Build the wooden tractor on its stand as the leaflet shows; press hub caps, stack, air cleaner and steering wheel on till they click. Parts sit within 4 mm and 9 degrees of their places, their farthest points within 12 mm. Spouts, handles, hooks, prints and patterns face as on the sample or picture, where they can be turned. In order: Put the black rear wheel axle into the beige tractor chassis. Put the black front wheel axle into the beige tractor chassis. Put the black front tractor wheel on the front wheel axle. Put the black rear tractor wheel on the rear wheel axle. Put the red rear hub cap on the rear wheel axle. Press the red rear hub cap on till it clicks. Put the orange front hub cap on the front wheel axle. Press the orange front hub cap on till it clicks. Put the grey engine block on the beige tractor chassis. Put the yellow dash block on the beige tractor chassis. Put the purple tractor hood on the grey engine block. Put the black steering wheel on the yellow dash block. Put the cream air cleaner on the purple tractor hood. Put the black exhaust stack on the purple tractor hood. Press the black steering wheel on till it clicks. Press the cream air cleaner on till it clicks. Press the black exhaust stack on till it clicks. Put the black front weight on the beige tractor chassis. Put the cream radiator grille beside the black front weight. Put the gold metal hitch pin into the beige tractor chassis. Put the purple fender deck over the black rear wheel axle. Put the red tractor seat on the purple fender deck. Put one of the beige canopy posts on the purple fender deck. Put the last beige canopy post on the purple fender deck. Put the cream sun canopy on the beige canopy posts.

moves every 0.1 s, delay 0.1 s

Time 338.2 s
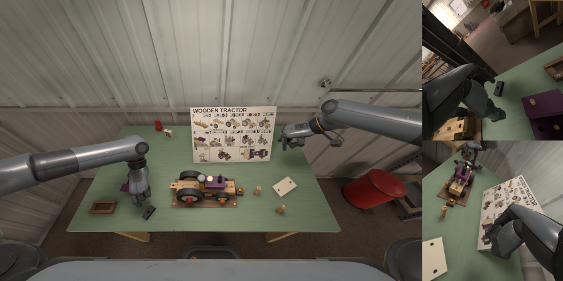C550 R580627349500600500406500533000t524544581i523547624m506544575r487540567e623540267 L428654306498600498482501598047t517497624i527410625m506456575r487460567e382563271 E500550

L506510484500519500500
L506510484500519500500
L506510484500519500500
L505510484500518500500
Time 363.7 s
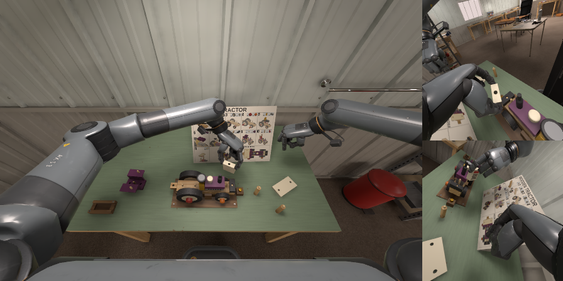C550 R580627349500600500406500533000t524544581i523547624m506544575r487540567e623540267 L518627328489592463407504537026t517482623i526425625m506455563r486457557e432569308 E500550

L501502494500519503500
L501503493500519502500
L501502493500518502500
L501502492500518503500
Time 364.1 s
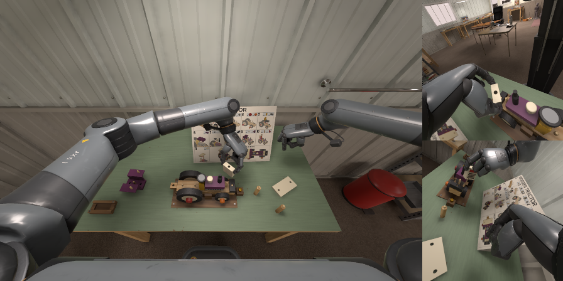C550 R580627349500600500406500533000t524544581i523547624m506544575r487540567e623540267 L518628326478592467419502559026t517482623i526425625m506455563r486457557e440568309 E500550

L501502492501519503500
L501502492501519502500
L501502492501519502500e521496500
L501502492501519502500e521495500
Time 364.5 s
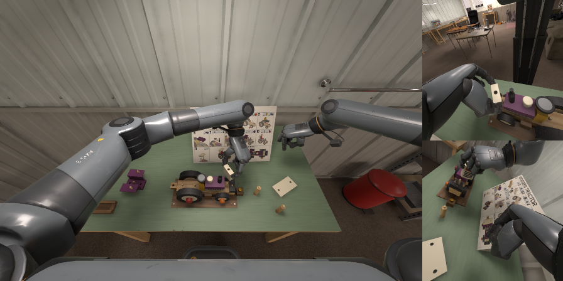C550 R580627349500600500406500533000t524544581i523547624m506544575r487540567e623540267 L518629323467591476439499579026t517482623i526425625m506455563r486457557e449568309 E500550

L501502492501519502500e520496499
L501502492501519502500
L501502492501518502500e519493499
L501502492501517502500e516489499
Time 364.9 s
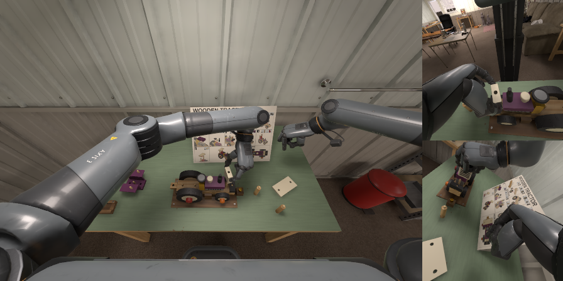C550 R580627349500600500406500533000t524544581i523547624m506544575r487540567e623540267 L518629319458590489467496594026t517482623i526425625m506455563r486457557e460565309 E500550

L500501494501515501500e511492499
L500501496501510501500e507496499
L500501497501506501500
hold
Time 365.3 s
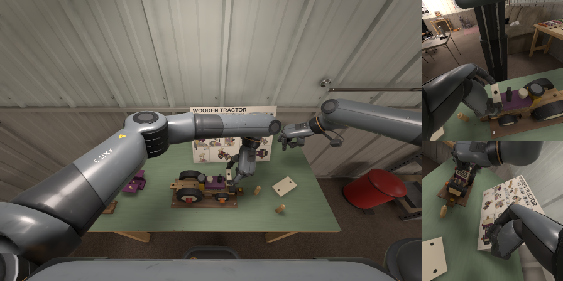C550 R580627349500600500406500533000t524544581i523547624m506544575r487540567e622540267 L518630318455589498484495599026t517482623i526425625m506455563r486457557e463563309 E500550

hold
hold
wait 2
L499501500
L499502500
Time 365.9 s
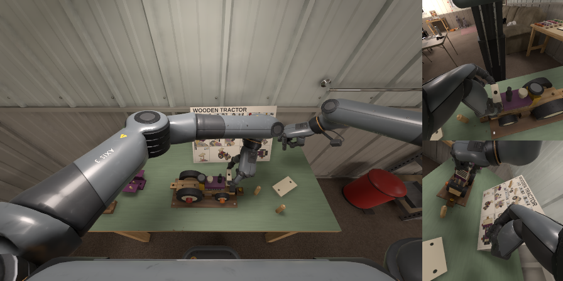C550 R580627349500600500406500533000t524544581i523547624m506544575r487540567e623540267 L518630317455589499486494599026t517482623i526425625m506455563r486457557e464562309 E500550

L499503499500499499500
L500504499
L500505499500499499500
L499506499
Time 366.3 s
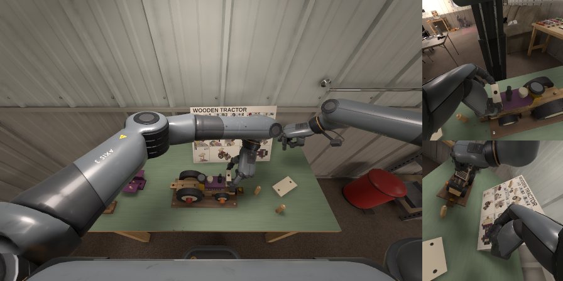C550 R580627349500600500406500533000t524544581i523547624m506544575r487540567e623540267 L518632317456590499485494599026t517482623i526425625m506455563r486457557e463563309 E500550

L499507500
L499508500
L500509499
L500511500
